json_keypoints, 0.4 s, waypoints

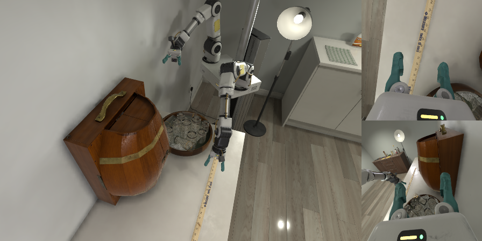R 494 64 462, 58 81 -11, 81 -58 0, 72. L 482 577 139, 29 30 -91, 71 -71 0, 72. Camera 908 997 1035, -33 -62 -71, -90 43 3
{"right": {"points": [424.4, -33.4, 474.3, 456.1, 90.5, 461.8, 531.1, 37.2, 461.5]}, "left": {"points": [447.3, 541.8, 248.0, 514.9, 544.8, 138.8, 449.9, 609.7, 139.0]}}

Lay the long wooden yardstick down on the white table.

{"right": {"points": [424.4, -33.2, 474.2, 456.2, 90.7, 461.7, 531.1, 37.3, 461.4]}, "left": {"points": [437.3, 531.9, 275.3, 504.4, 534.7, 165.7, 439.3, 599.5, 166.0]}}
